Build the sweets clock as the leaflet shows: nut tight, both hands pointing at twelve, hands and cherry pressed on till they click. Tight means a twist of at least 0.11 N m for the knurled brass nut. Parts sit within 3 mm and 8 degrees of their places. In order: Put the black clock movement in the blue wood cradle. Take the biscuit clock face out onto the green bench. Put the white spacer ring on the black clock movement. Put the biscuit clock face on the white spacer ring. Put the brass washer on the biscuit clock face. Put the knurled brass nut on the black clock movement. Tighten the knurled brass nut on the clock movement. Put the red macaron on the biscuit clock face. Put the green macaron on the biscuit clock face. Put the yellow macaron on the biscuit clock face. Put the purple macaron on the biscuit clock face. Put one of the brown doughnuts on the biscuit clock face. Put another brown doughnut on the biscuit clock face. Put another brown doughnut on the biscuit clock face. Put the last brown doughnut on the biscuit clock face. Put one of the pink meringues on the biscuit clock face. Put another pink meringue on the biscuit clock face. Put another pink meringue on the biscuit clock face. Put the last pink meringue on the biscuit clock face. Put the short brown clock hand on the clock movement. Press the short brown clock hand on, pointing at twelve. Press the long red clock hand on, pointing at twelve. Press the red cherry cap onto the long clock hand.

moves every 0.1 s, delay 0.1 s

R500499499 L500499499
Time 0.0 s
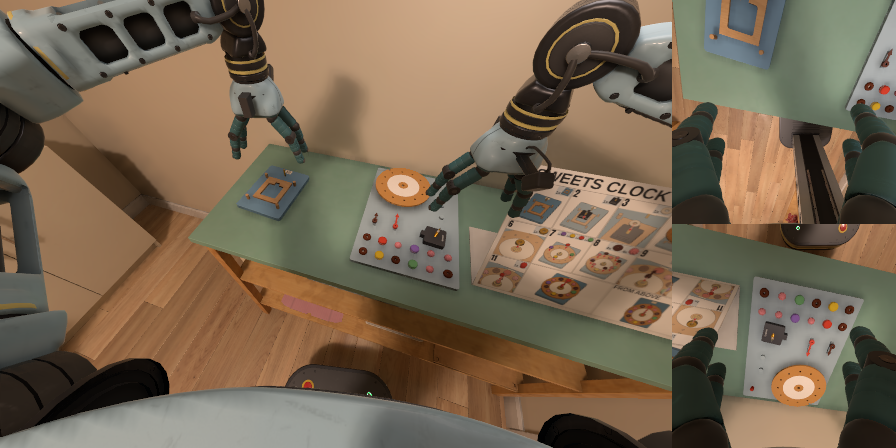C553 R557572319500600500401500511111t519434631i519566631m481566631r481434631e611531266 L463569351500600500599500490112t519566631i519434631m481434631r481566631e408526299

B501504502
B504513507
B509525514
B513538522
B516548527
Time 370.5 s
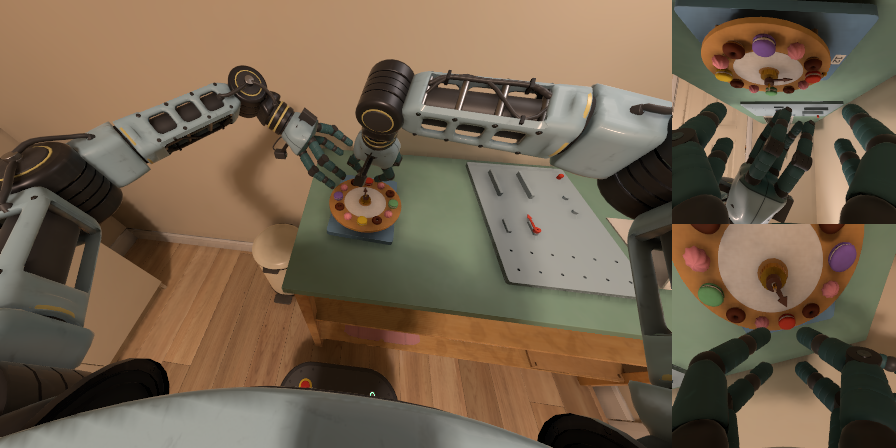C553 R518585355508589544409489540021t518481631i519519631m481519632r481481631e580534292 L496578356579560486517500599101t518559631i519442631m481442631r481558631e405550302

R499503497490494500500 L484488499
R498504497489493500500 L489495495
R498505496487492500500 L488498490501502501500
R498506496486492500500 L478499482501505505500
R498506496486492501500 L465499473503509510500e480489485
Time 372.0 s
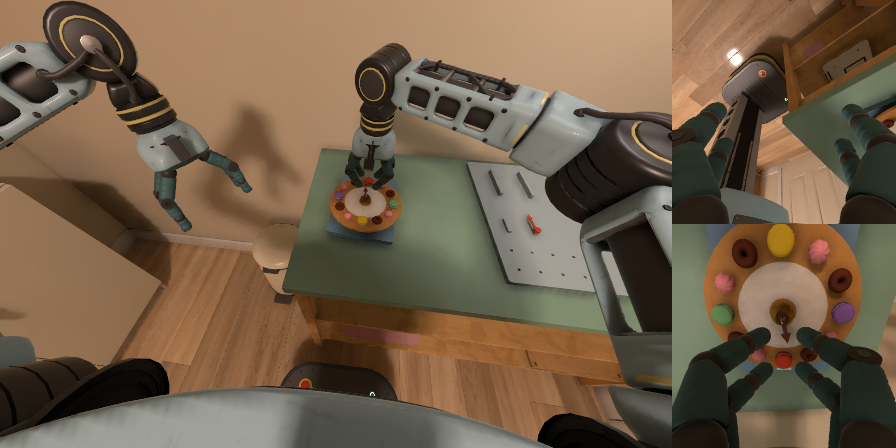C553 R516589352502600509402500520021t518481631i519519631m481519632r481481631e572539296 L437575316512599491574497567101t518559631i519442631m481442631r481558631e376545268

L471526475508512510500
L485524486
L494515494
L499507497500501501500
L500502498
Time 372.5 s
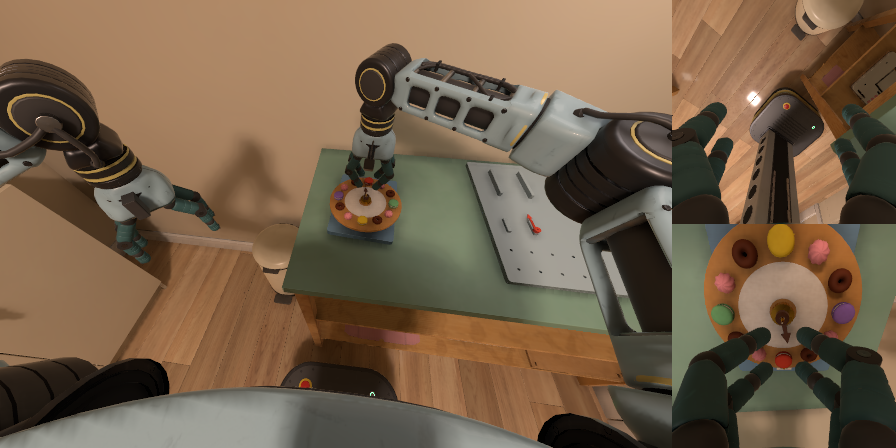C553 R516589353502600509402500520021t518481631i519519631m481519632r481481631e572539296 L426583308501600500583499556101t518559631i519442631m481442631r481558631e372549258

hold
hold
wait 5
Rt500498500i500502501m500502500r500498501
Rt500487503i500514504m500514503r500486504
Rt500472503i500531504m500531503r500469504
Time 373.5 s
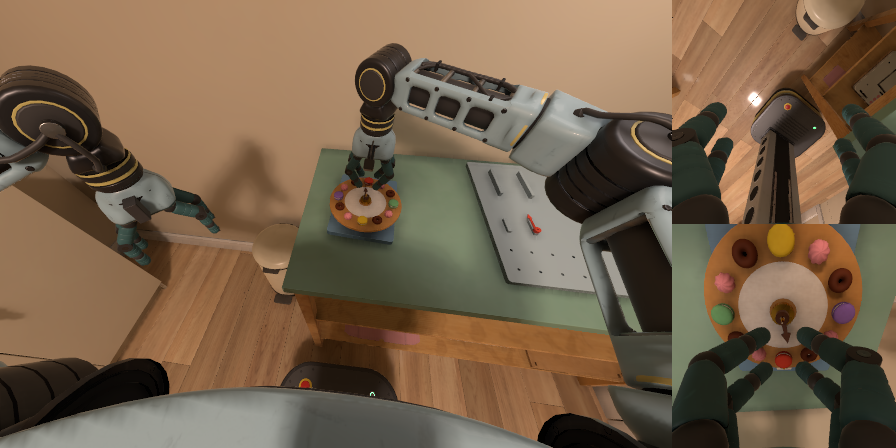C553 R516589352502600509402500520028t518477632i519522632m481522632r481478632e572539296 L426584308501600500583500556101t518559631i519442631m481442631r481558631e372549257

Rt500461500i500540500m500538500r500459500
Rt500466497i500535497m500535497r500465497
Ri500522496
Rr500490497
Ri500504498
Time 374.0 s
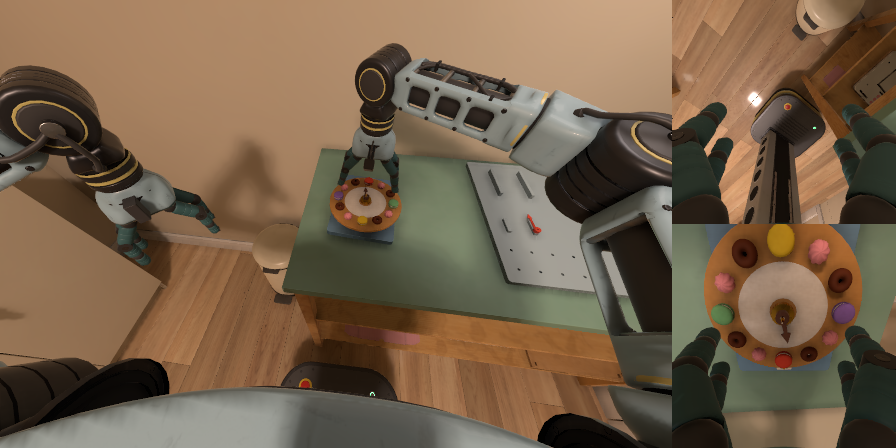C553 R516589352502600509402500520111t518434632i519565632m481564632r481435632e572539296 L426584308501600500583500556101t518559631i519442631m481442631r481558631e372549257

Rm500502499
Rt500512499i500489499m500489499r500511499 Lt500495500i500504500m500504500r500496500
Rt500512500r500512500
R502500499t500510500i500489500m500489500r500511500 Lt500496500i500504500m500504500r500496500
Rt500511500i500489500m500489500r500511500 Lt500496500i500504500m500504500r500496500
Rt500511499i500488499m500489499r500511500 Lt500496500i500504500m500504500r500496500
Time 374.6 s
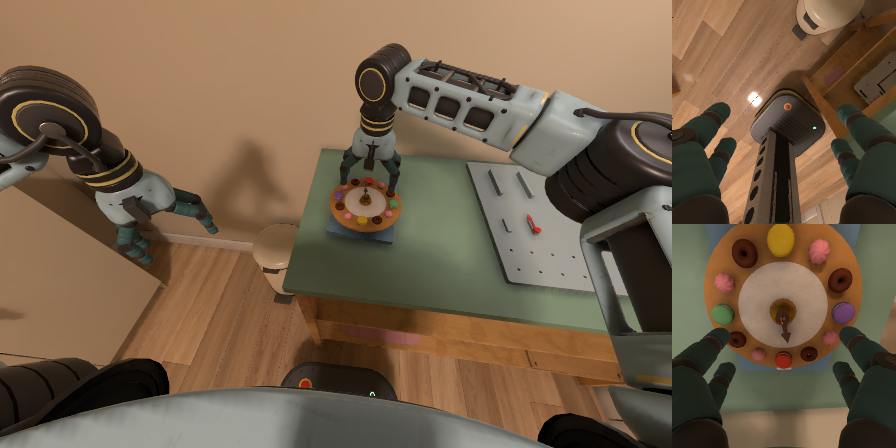C553 R517589353502600509402500520091t518446632i519554631m481554631r481446631e572539296 L426584308501600500583500556091t518554631i519446631m481446631r481554631e372549257

Rt500510495i500489495m500489495r500511495 Lt500496500i500504500m500504500r500496500
Rt500512486i500488488m500489488r500511489 Lt500496500i500504500m500504500r500496500
Rt500515482i500484482m500484482r500517482 Lt500496500i500504500m500504500r500496500
Rt500513486i500486485m500486485r500514485 Lt500496500i500504500m500504500r500496500
Rt500510490i500489488m500489488r500511488 Lt500496500i500504500m500504500r500496500
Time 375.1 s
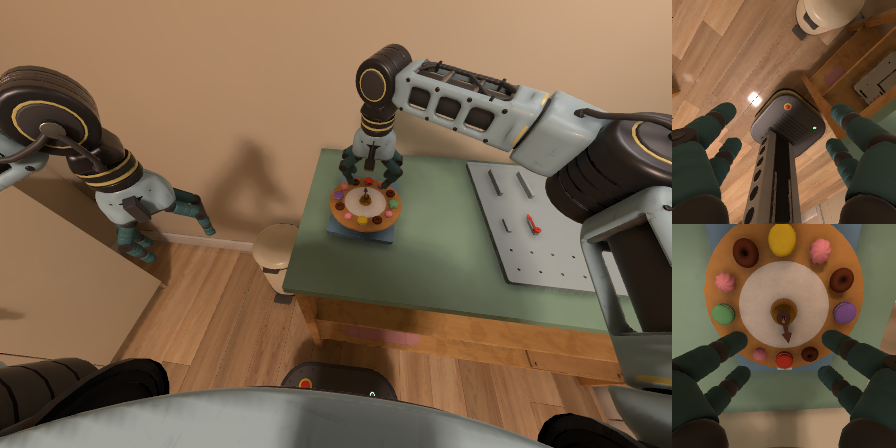C553 R517589353502600509402500520054t519466619i519536621m481537622r481463622e573539296 L426584308501600500583500556081t518548631i519451631m481451631r481549631e372549257

Rt500509495i500491493m500491493r500508492 Lt500496500i500504500m500504500r500496500
Rt500507497i500492496m500492496r500508495 Lt500496500i500504500m500504500r500496500
Rt500503499i500497498m500497498r500502498 Lt500495500i500504500m500504500r500496500
Rt500502499i500497499m500496499r500504499 Lt500495500i500504500m500504500r500496500
Rt500502499i500497499m500497499r500503499 Lt500495500i500504500m500504500r500496500
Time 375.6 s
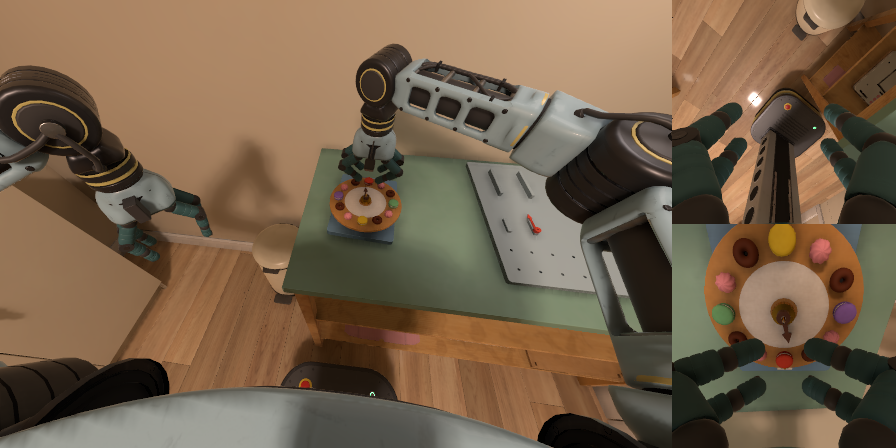C553 R517589353502600509402500520027t518479609i519522609m481522609r481477609e573539296 L426584308501600500583500556068t518541631i519457631m481457631r481543631e372549257

Rt501500500i500499500m500499500r500501500 Lt500495500i500504500m500504500r500495500
Rt500502500i500497499m500497499r500503499 Lt500495500i500504500m500505500r500495500
Rt500500501i500500501m500499500r500501500 Lt500495500i500505500m500505500r500495500
Lt500495500i500505500m500505500r500495500
Rm500501500 Lt500495500i500505500m500505500r500495500
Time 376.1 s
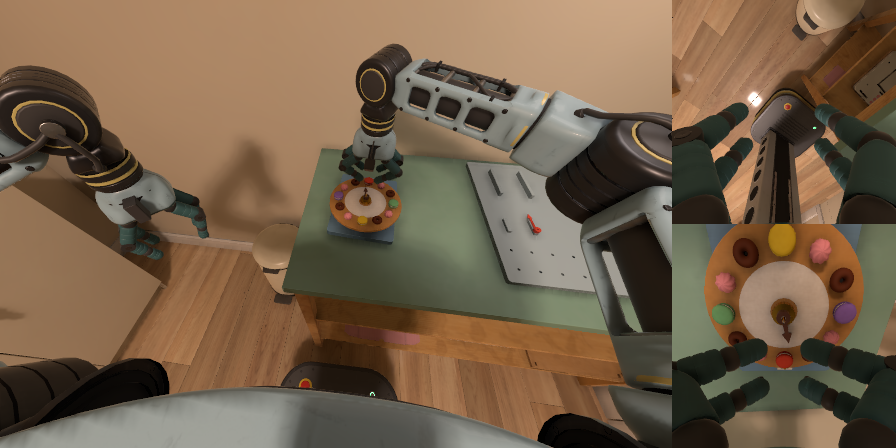C553 R517589353502600509402500520023t519481609i519520609m481519609r481480609e573539296 L426584308501600500583500556054t518533631i519463631m481463631r481537631e372549257

Lt500495500i500505500m500505500r500495500
Lt500495500i500505500m500505500r500495500
Lt500495500i500505500m500505500r500495500
Lt500494500i500505500m500505500r500495500
Lt500494500i500506500m500505500r500495500
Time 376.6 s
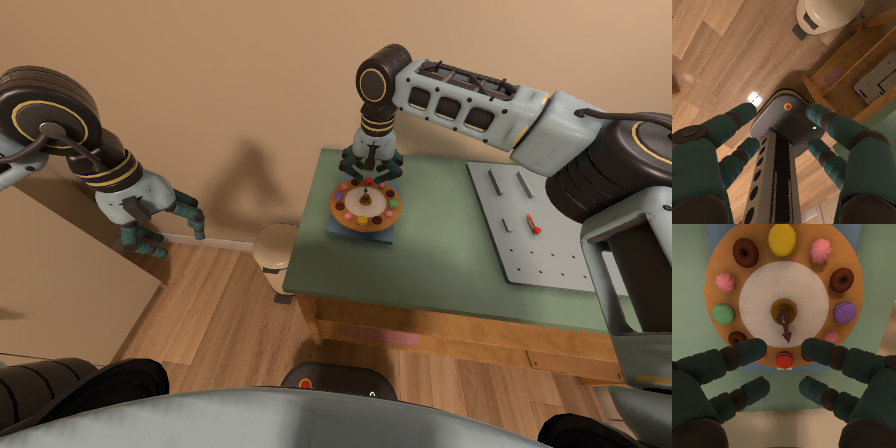C553 R517589353502600509402500520024t519480609i519520610m481520609r481480609e573539296 L426584308501600500583500556040t518526631i519470631m481470631r481530631e372549257

Lt500494500i500506500m500506500r500494500
Lt500494500i500506500m500506500r500494500
Lt500494500i500506500m500506500r500494500
Lt500494500i500506500m500506500r500494500
Lt500494500i500506500m500506500r500494500
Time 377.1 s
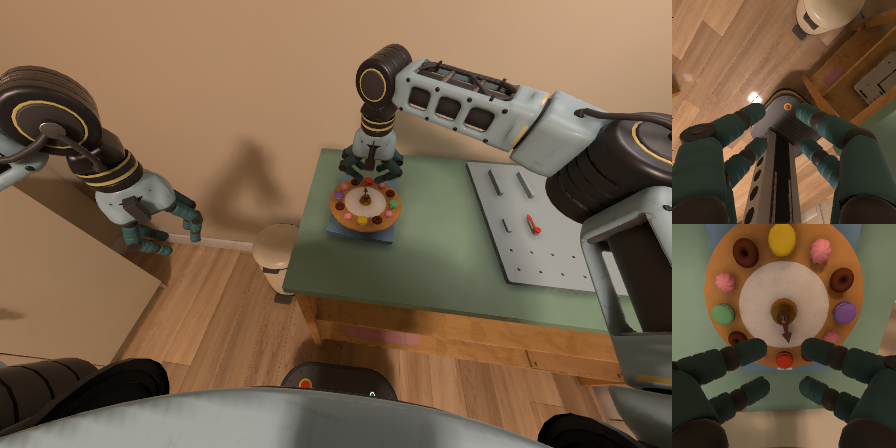C553 R517589353502600509402500520024t519480609i519520610m481520609r481480609e573539296 L426584308501600500583500556024t518517631i519477631m481477631r481523631e372549257

Lt500494500i500506500m500506500r500494500
Lt500494500i500506500m500506500r500494500
Lt500494500i500506500m500506500r500494500
Lt500495500i500506500m500506500r500494500
Li500506500m500506500r500494500
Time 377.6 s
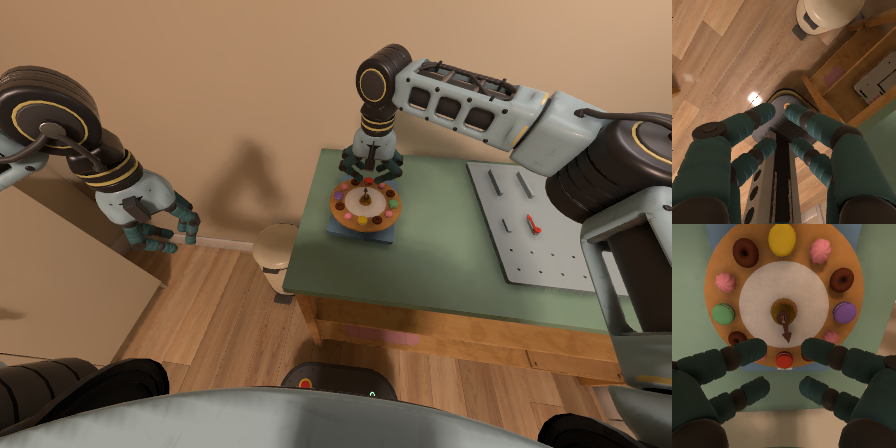C553 R517589353502600509402500520024t519480609i519520610m481520609r481480609e573539296 L426584308501600500583500556004t518507631i519486631m481487631r481513631e372549257

Li500506500m500506500r500494500
Li500506500m500506500r500494500
Lt500497498i500504498m500504498r500496498
Lt500490495i500515493m500514493r500486493
R500500499 Lt500495498i500507497m500506497r500494497
Li500506497m500504498r500496498
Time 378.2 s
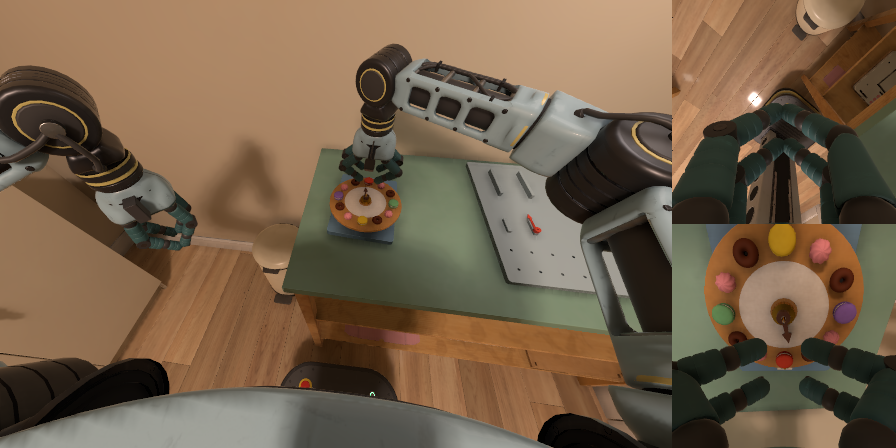C553 R517590353502600509402500520024t519480609i519520610m481520609r481480609e572539296 L426584308501600500583500556000t518504631i519492631m481494631r481506631e372549257

R501501499 Lt500497499i500506498
R501501498 Li500505497
R501502498 Lr500496498
R501502499e499498500 Lt500497498m500504498
R501502499 Li500505498
R501502499
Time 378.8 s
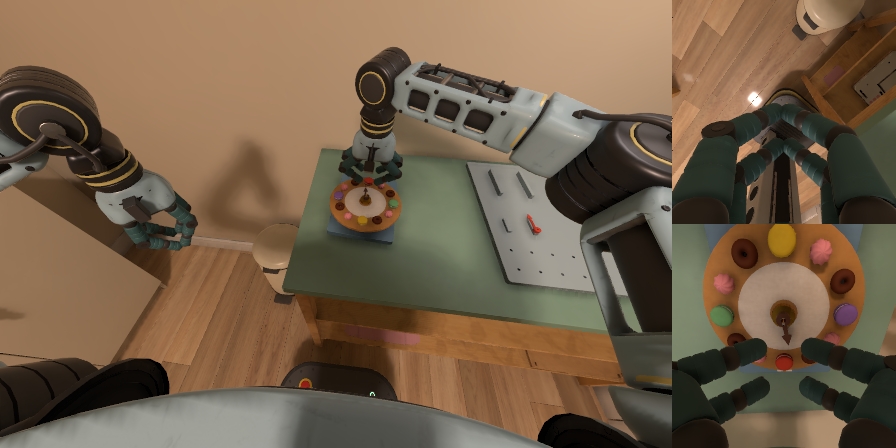C553 R517591353502600509402500520024t519480609i519520610m481520609r481480609e573539296 L426584308501600500583500556000t518504631i519492631m481494631r481506630e372549257

R501503498 Lt500498499
R502504499 Li500505498r500497498
R502505499
R501505499
R501505498 Lm500503499
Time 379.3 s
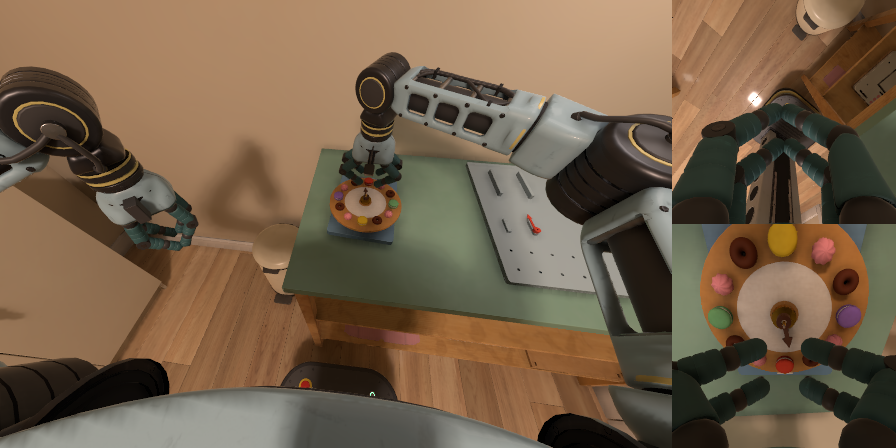C553 R517593352502600509402500520024t519480609i519520610m481520609r481480609e573540296 L426584308501600500583500556000t518504631i519492631m481494630r481507630e372549257

R501505498
R501506499 Li500504498
R501506499
R501505499 Lt500498499
R501504498
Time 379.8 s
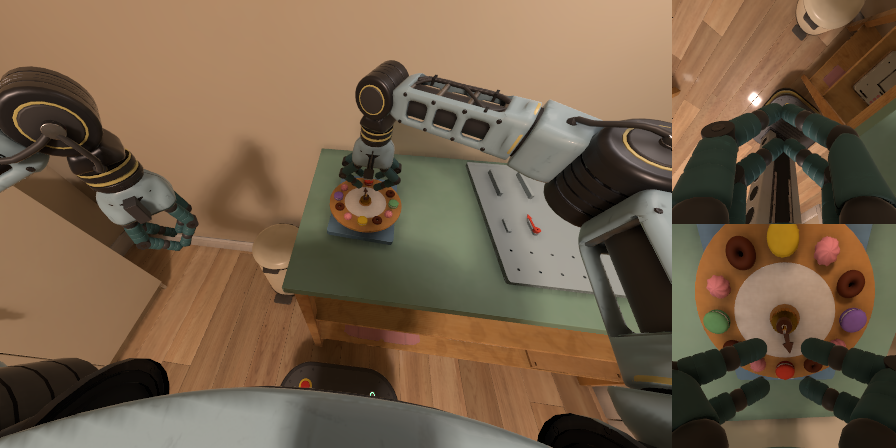C553 R517595352502600509402500520024t519480609i519520610m481520609r481480609e573541296 L426584308501600500583500556000t518504631i519492631m481493631r481507630e372549257

R501503499
hold
hold
hold
hold
R500501498500496500500 Lr500496499
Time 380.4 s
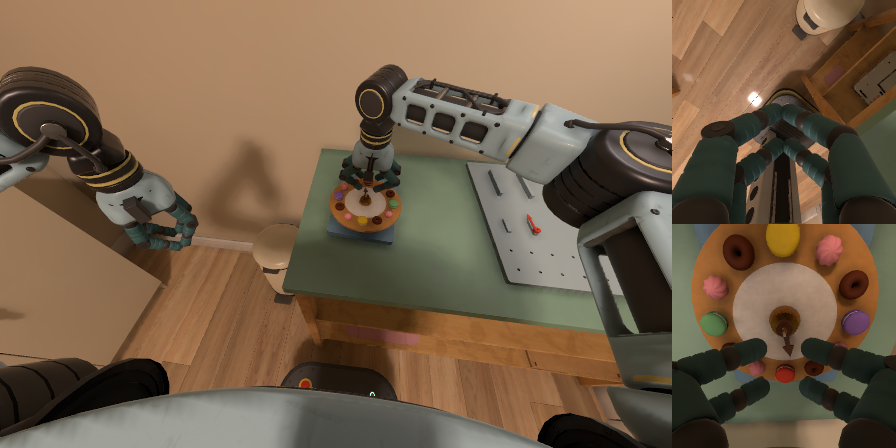C553 R517596352502600509402500520024t519480609i519520610m481520609r481480609e573542296 L426584308501600500583500556000t518505631i519492631m481493631r481507630e372549257

R499503499500492500500 Lt500499499
R499506499500489501500
R498507499500489501500
R499509499500491500500
R499509499500493500500
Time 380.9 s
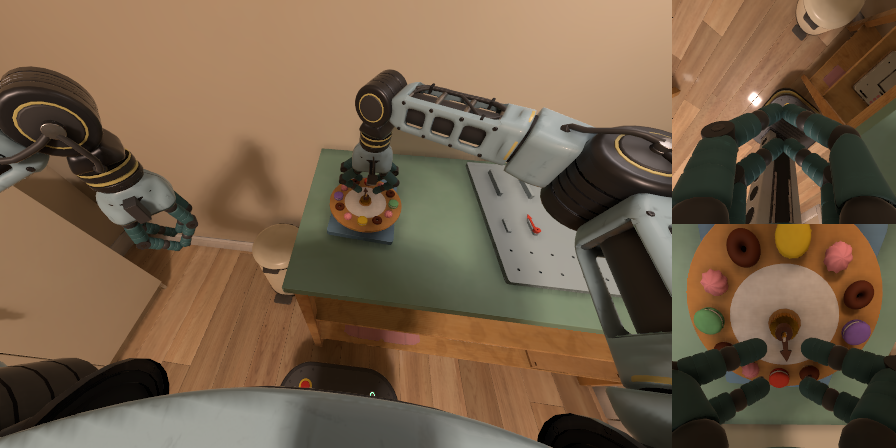C553 R516598352501600509400500509024t519480609i519520610m481520609r481480609e573543297 L426584308501600500583500556000t518505630i519492631m481493631r481506630e372549257

R500509499 Lt500498499
R500508499
R501506499
R501504499
hold
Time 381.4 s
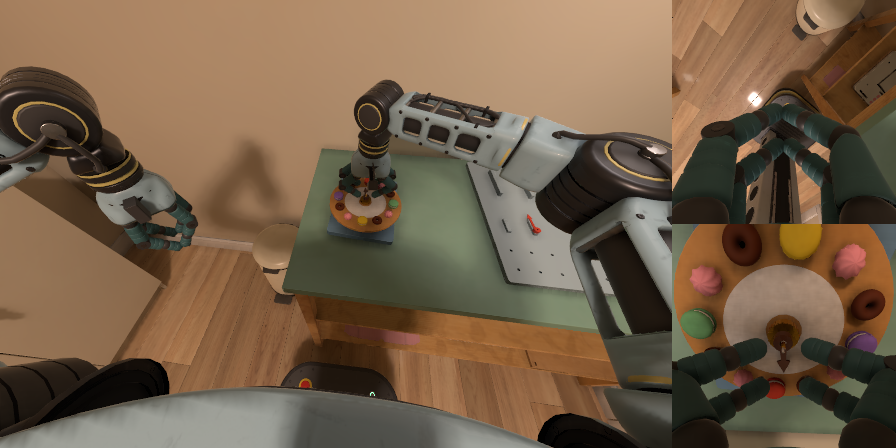C553 R516602352500600509400500504024t519480609i519520610m481520609r481480609e573545297 L426584308501600500583500556000t518505630i519492630m481493631r481506630e372549257

R501501499
hold
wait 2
Rt500505500i500494500m500495501r500505501
hold
Rt500505499m500495500r500505500
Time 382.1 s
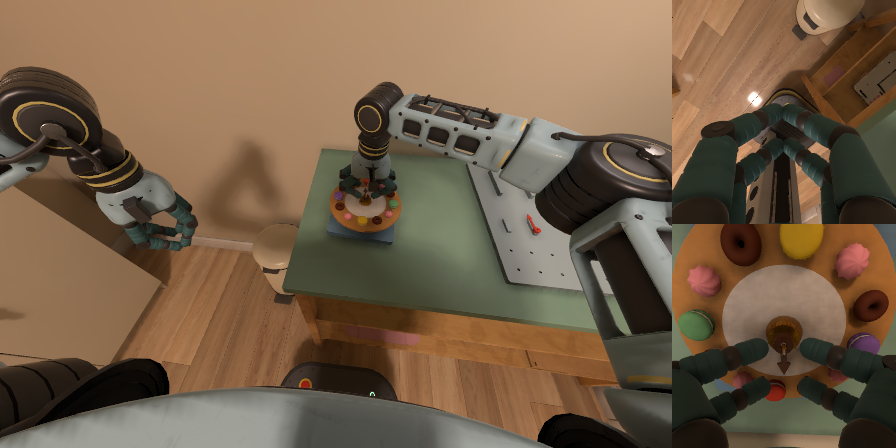C553 R516602352500600509400500504016t519484609i519517610m481517609r481483609e573545297 L426584308501600500583500556000t518505630i519492630m481493631r481506630e372549257

Rt500505500i500494500m500495500r500505500
Rt500505500i500495500m500495500r500505500
Rt500501500i500499499m500495500r500505500
Rt500499500m500495500r500505500
Ri500500499m500495500r500505500
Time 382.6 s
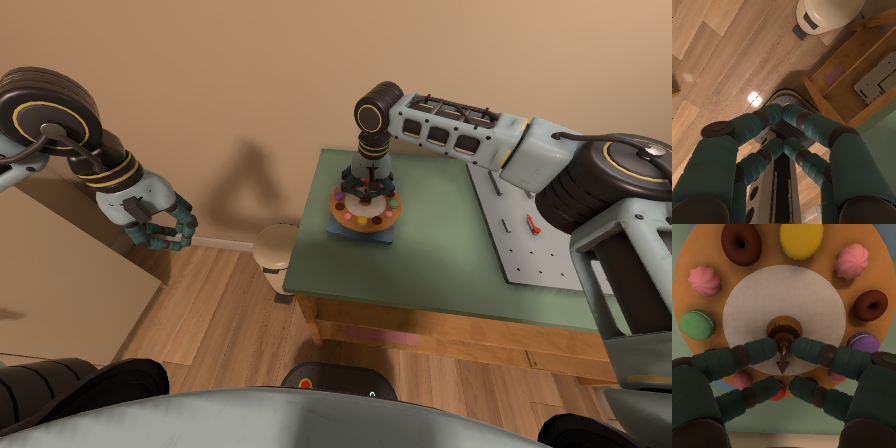C553 R516602352500600509400500504010t519487610i519514610m481510609r481490609e573545297 L426584308501600500583500556000t518505630i519492630m481493631r481506630e372549257

Rm500495500r500505500
Rt500501499m500499499r500501499
Rt500503498i500496497m500498497r500502497
Ri500495497m500497497r500503497
Rt500503499
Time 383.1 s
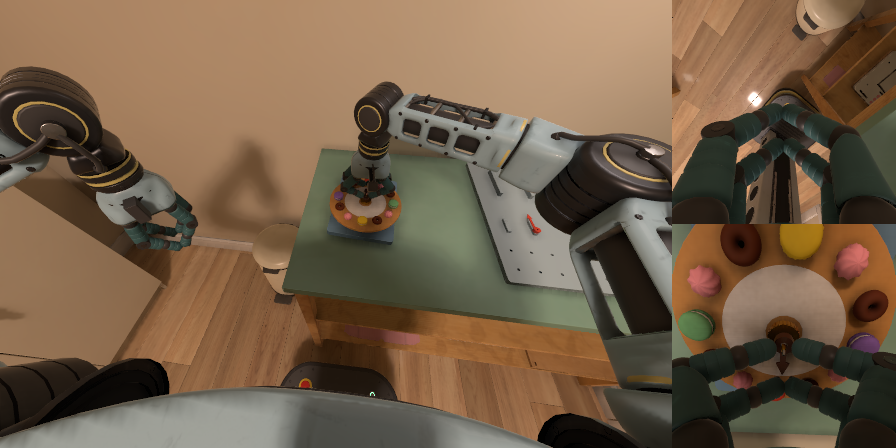C553 R516602352500600509400500504009t519487609i519513609m481507608r481493608e573545297 L426584308501600500583500556000t518505630i519492630m481493631r481506630e372549257

R501498499
hold
R501497499i500498500
R501497499500502500500t500502499i500497499m500497498r500503498
R501496499500504500500m500496498r500504498
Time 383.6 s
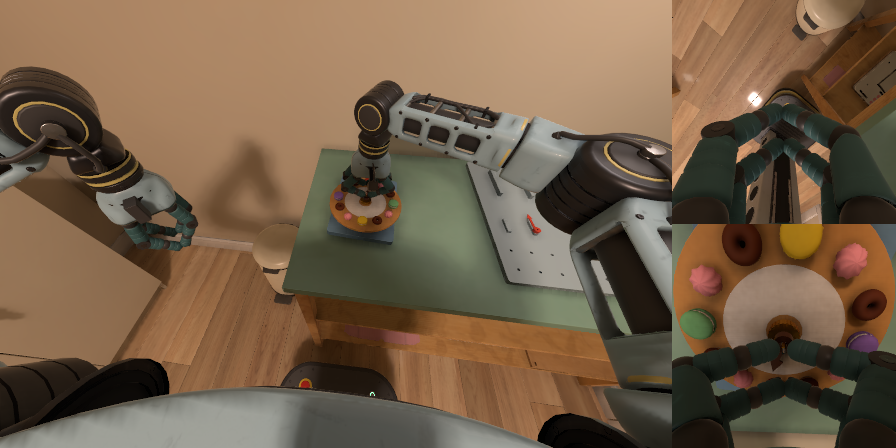C553 R516601352500600508400500505004t519489608i519510608m481507608r481494608e573545297 L426584308501600500583500556000t518505630i519492630m481493631r481506630e372549257

R502497498501507500500t500503499i500496498m500495498
R502498498501510500500t500503498i500495497m500495497r500505497
R503499498500511500500m500494496r500506496
R503499499500510500500t500504497i500494496m500494496r500507496e498496500
R502499499500507500500i500493495m500493495r500507495
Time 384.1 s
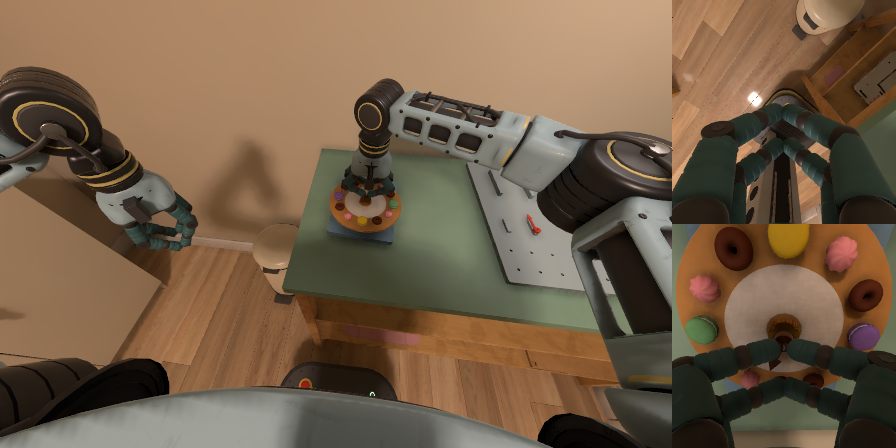C553 R517601352502600509402500517004t519490608i519510608m481506608r481495608e573544297 L426584308501600500583500556000t518505630i519492630m481493631r481506630e372549257

hold
hold
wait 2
R500499498500498500500
R500499498500495500500
R499499498500490500500
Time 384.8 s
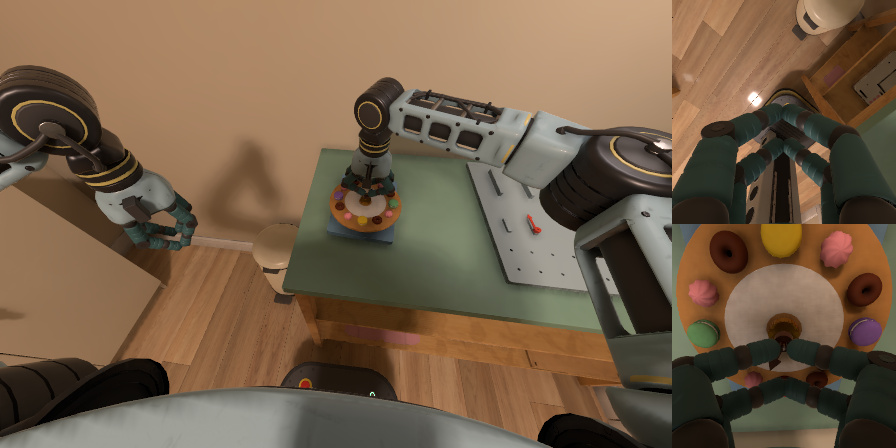C553 R517600352502600509402500519004t519490608i519510608m481506608r481495608e573543297 L426584308501600500583500556000t518505630i519492630m481493631r481506630e372549257

R498500499500485500500
R498500498500482500500
R498500498500480500500
R498500498500482500500
R498500498500484500500
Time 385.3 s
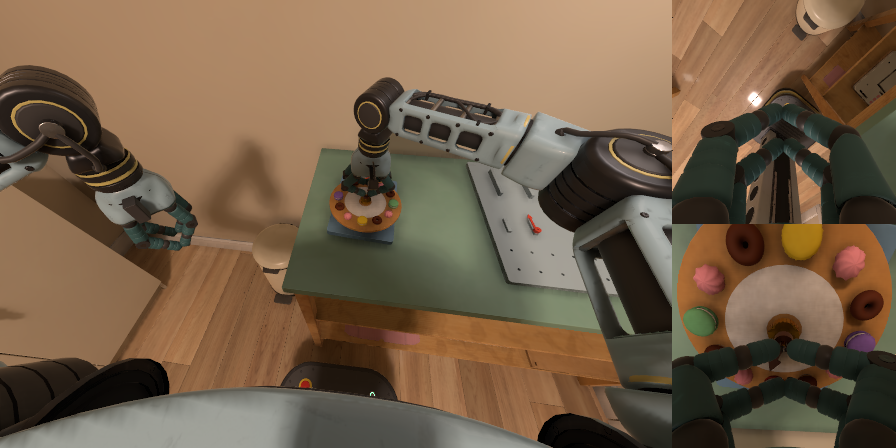C553 R516600352500600509400500500004t519490608i519510608m481506608r481495608e573544297 L426584308501600500583500556000t518505630i519492630m481493631r481506630e372549257

R499500498500489501500
R500501498500493501500
hold
hold
hold
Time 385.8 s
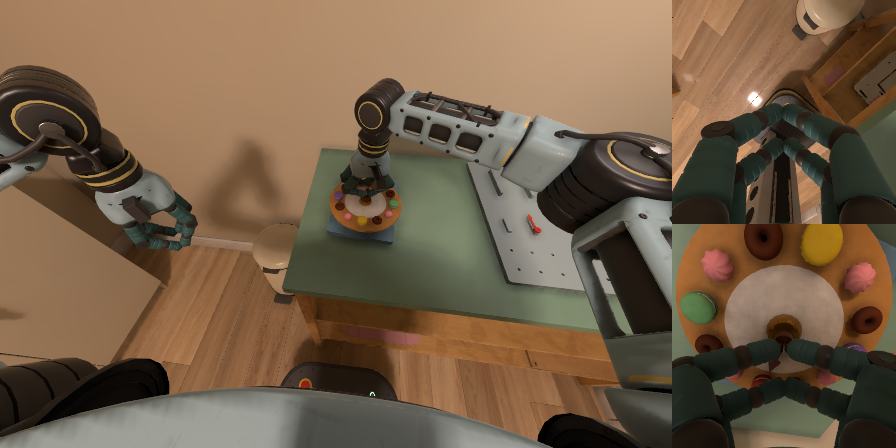C553 R515601352498600508401500484004t519490608i519510608m481506608r481495608e574545297 L426584308501600500583500556000t518505630i519492630m481493631r481506630e372549257

hold
R501501498t500507495i500489492m500489492r500511492
R501502498t500510493i500485488m500486488r500514488
R501503498i500485487r500514487
R501504498t500510492
R501505498m500486488
R501507498
